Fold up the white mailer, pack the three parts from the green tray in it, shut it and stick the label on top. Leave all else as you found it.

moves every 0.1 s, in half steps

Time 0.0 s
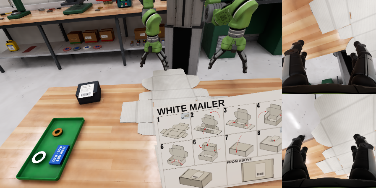C539 R504617459500600500591500459126t518426647i518574647m482574647r482426647e503570535 L589605418500600500409500541126t518574647i518426647m482426647r482574647e593563492

R500498502 L500498502
R500494502 L500494502
R500482502e500482500 L501480502e500482500
R501464502e500466502 L501464504e500466502
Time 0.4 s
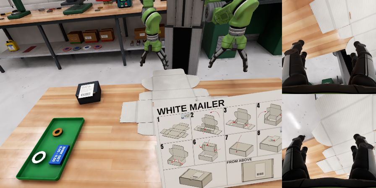C539 R504615459500600500591500459126t518426647i518574647m482574647r482426647e503568535 L589602418500600500409500541126t518574647i518426647m482426647r482574647e593562492

R501450502e500456500 L500450502e500454500
R499448504e500454500 L500448502e500452500
R500450502e500452500 L500450502e500452500
R500452502e500454500 L500452502e500454500
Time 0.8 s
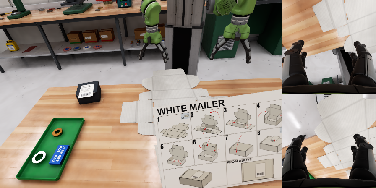C539 R504604459500600500591500459126t518426647i518574647m482574647r482426647e503558535 L589591419500600500409500541126t518574647i518426647m482426647r482574647e593552492

R500458502e500458500 L500458502e500458500
R501470502e500464502 L501470502e500468502
R501488502e500480502 Le500484502
hold
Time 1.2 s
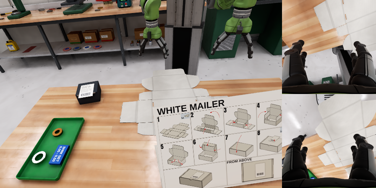C539 R504599459500600500591500459126t518426647i518574647m482574647r482426647e503551535 L589586418500600500409500541126t518574647i518426647m482426647r482574647e593545492

hold
hold
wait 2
L497498503
L493502502499500504500
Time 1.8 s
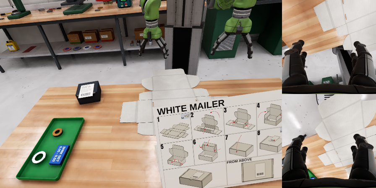C539 R504599459500600500591500459126t518426647i518574647m482574647r482426647e503551535 L588586419500600500409500541126t518574647i518426647m482426647r482574647e593545492

L485506500498500508500
L480508499497498512500
L473510499498498516500
L468514498497498520500
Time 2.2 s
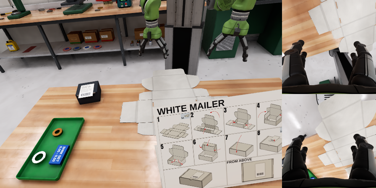C539 R504599459500600500591500459126t518426647i518574647m482574647r482426647e503551535 L583589418490600499409492540126t518574647i518426647m482426647r482574647e593546493

L460514496496498524500
L454514495495496528500
L450512494493496529500
L444512492492494533500
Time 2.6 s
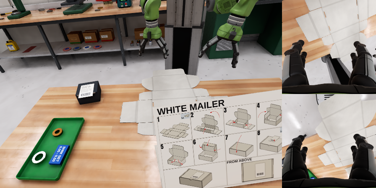C539 R504599459500600500591500459126t518426647i518574647m482574647r482426647e503551535 L574591416473596495411477538126t518574647i518426647m482426647r482574647e593549494

L443508490491492537500
L442502485490490541500
L441496481489488543500
L442488477486486546500
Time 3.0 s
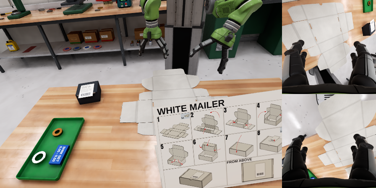C539 R504599459500600500591500459126t518426647i518574647m482574647r482426647e503551535 L559592412445582485419452534126t518574647i518426647m482426647r482574647e593553497

L447482474486482548500
L453476472485478550500
L463468466483474549500
L477462461483470551500
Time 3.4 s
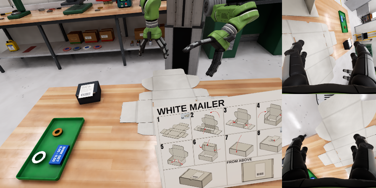C539 R504599459500600500591500459126t518426647i518574647m482574647r482426647e503551535 L549586404424556466435429528126t518574647i518426647m482426647r482574647e593557501

L492458457483466551500
L507458454483462549500
L522460452483458545500
L537466452483456541500
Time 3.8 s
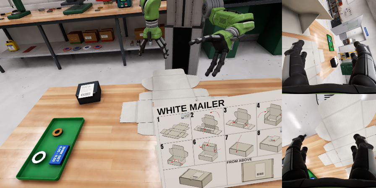C539 R504599459500600500591500459126t518426647i518574647m482574647r482426647e503551535 L550577394422527443454414523126t518574647i518426647m482426647r482574647e593560507

L547474454484454537500
L552482457486452530500
L551494461489452520500
L546504466489452510500
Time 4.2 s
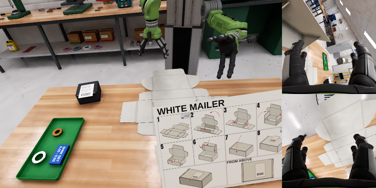C539 R504599459500600500591500459126t518426647i518574647m482574647r482426647e503551535 L562573382446504416466407517126t518574647i518426647m482426647r482574647e593563511

L538510470490454500500
L531514477492456492500
L521514483491460485500
L515512489491462477500
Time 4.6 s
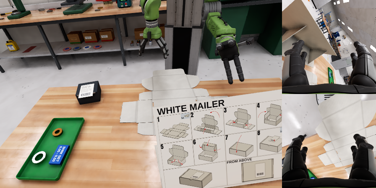C539 R504599459500600500591500459126t518426647i518574647m482574647r482426647e503551535 L569576377473501404455411511126t518574647i518426647m482426647r482574647e594566513

L513508497492462475500
L511504507490462473500
L511502515490462473500
L513498522492462473500
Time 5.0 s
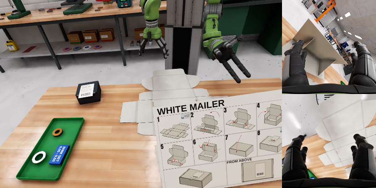C539 R504599459500600500591500459126t518426647i518574647m482574647r482426647e503551535 L572577378500497400436423502126t518574647i518426647m482426647r482574647e597568513

L517494529494462476500
L524492535494460474500
L536488538499456473500
L551488535507450471500
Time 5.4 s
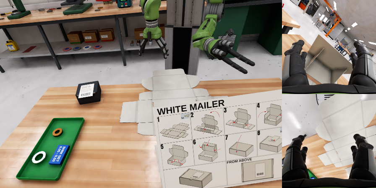C539 R504599459500600500591500459126t518426647i518574647m482574647r482426647e503551535 L579576386529493405424437482126t518574647i518426647m482426647r482574647e598568512

L566492531518446469500
L577496523530448472500
L578502518539454477500
L577506513547460479500
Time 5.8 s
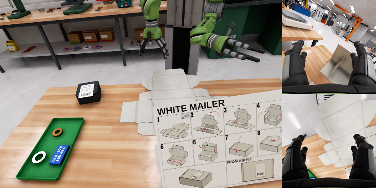C539 R504599459500600500591500459126t518426647i518574647m482574647r482426647e503551535 L596576390559504420427462444126t518574647i518426647m482426647r482574647e596566508

L571508512551466484500
L565508512554472489500
L559508513556480491500
L550508515555486495500
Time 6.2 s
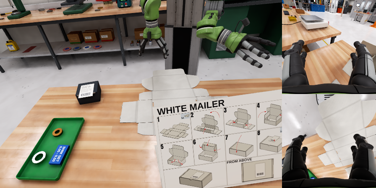C539 R504599459500600500591500459126t518426647i518574647m482574647r482426647e503551535 L609579393574527438437496423126t518574647i518426647m482426647r482574647e594563503

L542508515554492499500
L533506515553498501500
L528504513550502504500
L521502514548506506500
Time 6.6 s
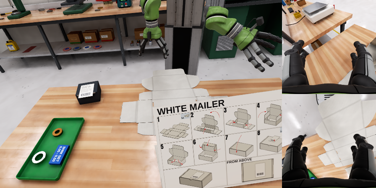C539 R504599459500600500591500459126t518426647i518574647m482574647r482426647e503551535 L616581396574549453437524426126t518574647i518426647m482426647r482574647e592558499

L515500514546510507500
L511500513541512508500
L508498510537514509500
L504496509534516511500
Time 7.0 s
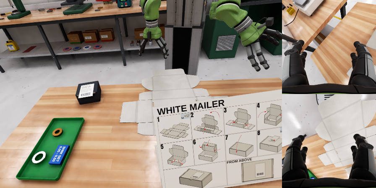C539 R504599459500600500591500459126t518426647i518574647m482574647r482426647e503551535 L618582398566566464429540442126t518574647i518426647m482426647r482574647e592554496

L500494510530518512500
L498492510526518511500
L498490508524518510500e501488488
L497490505520518511500e501490488
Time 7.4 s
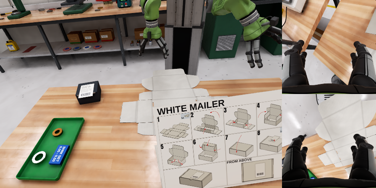C539 R504599459500600500591500459126t518426647i518574647m482574647r482426647e503551535 L617581400556577470419543461126t518574647i518426647m482426647r482574647e592550494

L497490505518518511500e502490490
L495490505515518508500
L495490505513516507500
L497490505511512507500
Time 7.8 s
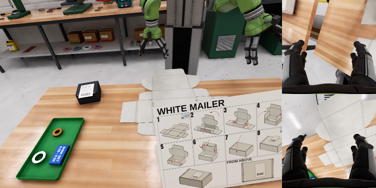C539 R504599459500600500591500459126t518426647i518574647m482574647r482426647e503551535 L616579401548583471413541475126t518574647i518426647m482426647r482574647e592548492

L497492505509510506500
L497494503505510503500
L497494503503508503500
L499496504503504503500
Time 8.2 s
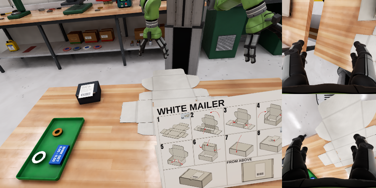C539 R504599459500600500591500459126t518426647i518574647m482574647r482426647e503551535 L615578401542586472410539484126t518574647i518426647m482426647r482574647e593546492

L500498502
L500498502
hold
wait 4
L501496504
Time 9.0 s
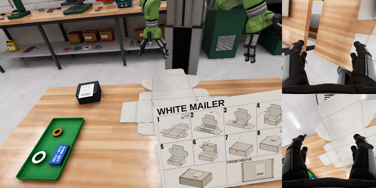C539 R504599459500600500591500459126t518426647i518574647m482574647r482426647e503551535 L615578401542587473409539484126t518574647i518426647m482426647r482574647e593546492

hold
hold
hold
L497502505
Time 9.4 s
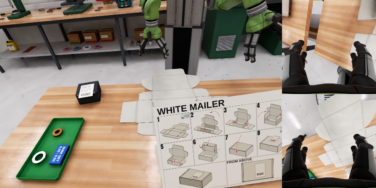C539 R504599459500600500591500459126t518426647i518574647m482574647r482426647e503551535 L615578401542587473409539484126t518574647i518426647m482426647r482574647e593546492

L482512516508504508500
L454526534522514520500e500496500
L427534554535522533500e500496498
L408530563539526543500e500494498
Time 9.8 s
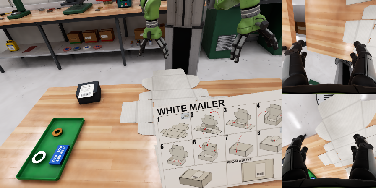C539 R504599459500600500591500459126t518426647i518574647m482574647r482426647e503551535 L603584410524596486403524500126t518574647i518426647m482426647r482574647e593546492

Re500500500 L404518563536526546500e500488498
L421508550527522540500e500490500
L453502530515514524500
L483500512
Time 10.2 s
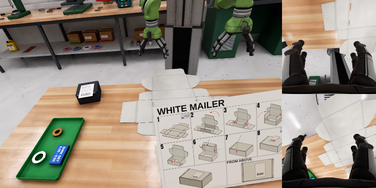C539 R504599459500600500591500459126t518426647i518574647m482574647r482426647e503551535 L589586418501600500401501516126t518574647i518426647m482426647r482574647e593544493

hold
L500498502
hold
hold
Le499510496
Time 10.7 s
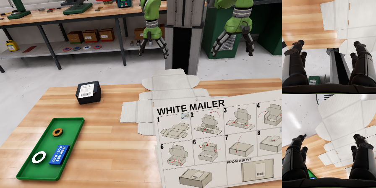C539 R504599459500600500591500459126t518426647i518574647m482574647r482426647e503551535 L589586418500600500401500516126t518574647i518426647m482426647r482574647e593544493

Re500502500 Le500522492
hold
hold
hold
hold
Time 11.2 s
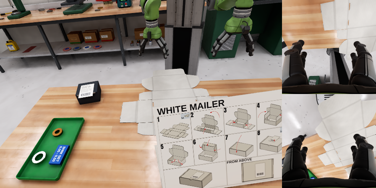C539 R504599459500600500591500459126t518426647i518574647m482574647r482426647e503551535 L589586418500600500401500516126t518574647i518426647m482426647r482574647e593547492

B501500501
B506497510
B514491525
B523486542
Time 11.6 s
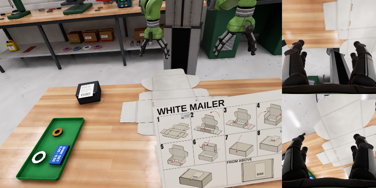C539 R505598455500600500593500464126t518426647i518574647m482574647r482426647e501551531 L592586418500600500401500511126t518574647i518426647m482426647r482574647e592547491

B531482556
B537480565
B540478569
B540478569
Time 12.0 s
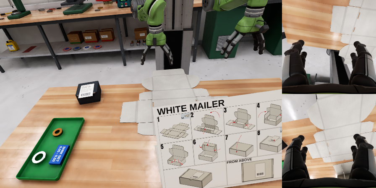C539 R507599434500600500598500482126t518426647i518574647m482574647r482426647e490551511 L600586415501600500400501491126t518574647i518426647m482426647r482574647e587547488

B536480564
B530483554
L506498508500500502500 B523487541
B514492526
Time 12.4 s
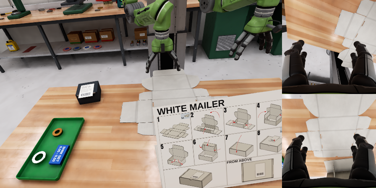C539 R513599419500600500600500497126t518426647i518574647m482574647r482426647e484551491 L607586414500600500403500477126t518574647i518426647m482426647r482574647e583546484

L502498509
hold
hold
hold
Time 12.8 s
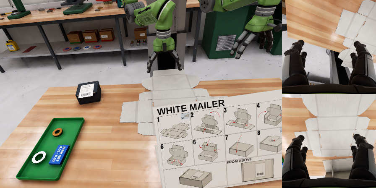C539 R514598420500600500600500498126t518426647i518574647m482574647r482426647e484551489 L608586416500600500403500476126t518574647i518426647m482426647r482574647e583546484

hold
hold
hold
hold
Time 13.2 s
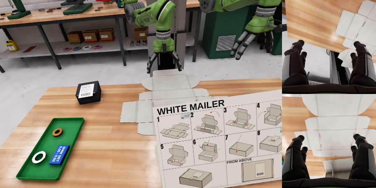C539 R514599419500600500600500498126t518426647i518574647m482574647r482426647e484551489 L608586414500600500403500476126t518574647i518426647m482426647r482574647e583546484

hold
hold
R472512487t500504500i500496500m500496500r500504500 L497518489t500496500i500504500m500504500r500496500
R446526468t500509500i500491500m500491500r500509500 L492538473t500490500i500510500m500510500r500490500
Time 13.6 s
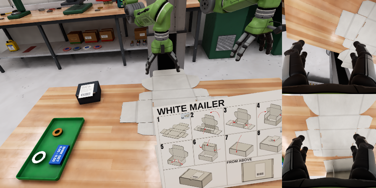C539 R510601417500600500600500498126t518428647i518571647m482571647r482429647e484551488 L607589413500600500403500476126t518572647i518428647m482428647r482572647e583547483

R434532459t500512500i500488500m500488500r500511500 L492546465t500488500i500512500m500512500r500488500
R434530459t500510500i500489500m500489500r500511500 L492544467t500490500i500511500m500511500r500489500
R434528461t500507500i500489500m500489500r500511500 L491544469t500493500i500511500m500511500r500489500
R435528463t500505500i500489500m500489500r500511500 L491542471t500494500i500504500m500504500r500496500
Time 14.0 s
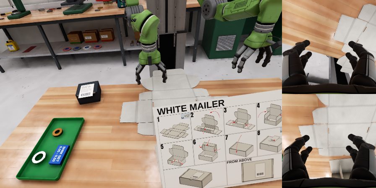C539 R496607408501600501600499498100t518441647i518557647m482557647r482443647e483554484 L606599406500600501403500476100t518559647i518443647m482443647r482557647e584553478

R435528465t500505500i500489500m500489500r500511500 L493542471t500495500i500504500m500504500r500496500
R435528463t500506500i500496500m500496500r500504500 L493542471t500502500i500505500m500505500r500495500
R435528463t500507500i500496500m500496500r500504500 L493544471t500492501i500522500m500522500r500478500
R436530461t500504500i500499500m500499500r500501500 L491544469t500500499i500501500m500501500r500499500
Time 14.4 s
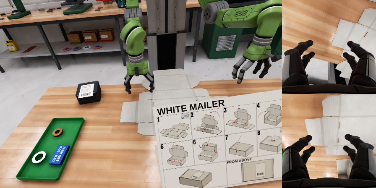C539 R482614400501600501600499498085t518448647i518550647m482550647r482450647e481555477 L604608399500600501403500476083t518554648i518454647m482454647r482546647e585557473

R436530461t500504500i500487499m500487499r500513499 L491544469t500493500i500506500m500506500r500494500
R435528463t500499500i500499500m500499500r500501500 L493544469498498500500t500502499i500490499m500490499r500510499
R437528464498498501500t500502500i500499500m500499500r500501500 L493544469
R437528464t500503500i500505500m500505500r500496500 L493542471
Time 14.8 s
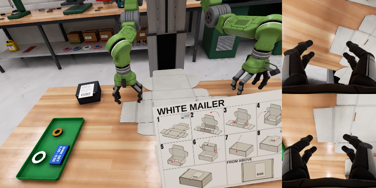C539 R470620392500600500600500498080t518449647i518545647m482545647r482454647e478556469 L603617392500600501403500475088t518553647i518449647m482449647r482551647e585560467

R435528463 L493542471
R440526466 L492540473
R464516479 L496524483
R487504495 L499508496
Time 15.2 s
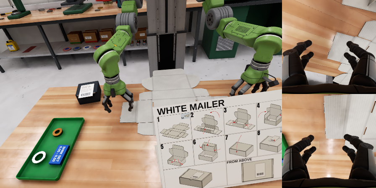C539 R458625385500600500600500499079t518453647i518548647m482548647r482453647e473555461 L601625386500600501403500475092t518554646i518446646m482446646r482554646e586561462

hold
hold
hold
hold
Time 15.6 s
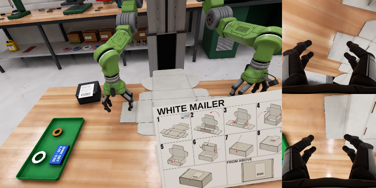C539 R458625385500600500600500499079t518453647i518548647m482548647r482453647e473556461 L602625387500600500403500475092t518554646i518446646m482446646r482554646e586561463

hold
R500500500 L500500498
hold
hold
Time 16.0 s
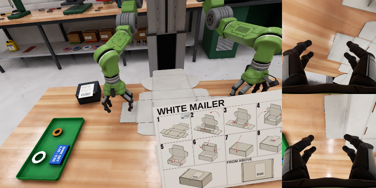C539 R458625385500600500600500499079t518453647i518548647m482548647r482453647e473556461 L602625386500600500403500475092t518554646i518446646m482446646r482554646e586561462

hold
R500502502 L499502504
R500516502e500510494 L500516502e499514498
R500534502e499524496 L500534502e500526498
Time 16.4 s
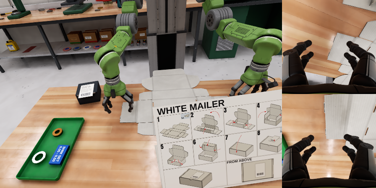C539 R458628385500600500600500499079t518453647i518548647m482548647r482453647e473556461 L602628387500600500403500475092t518554646i518446646m482446646r482554646e586562462

R500542502e499532496 L500540500e500532498
R500534500e499532496 L500534502e500532500
R501530502e500532498 L500530502e500532500
R501528504e500532498 L499530504e500532500
